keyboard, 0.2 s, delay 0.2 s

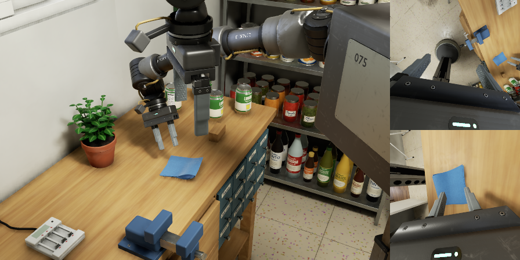R -94 767 1170, 26 83 -49, -88 42 23, 44. L -9 331 609, 0 100 0, -29 0 96, 110. Camera 1723, 0 52 85, 100 1 0

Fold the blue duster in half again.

R> d8 r21 w6 i1 j3 z16
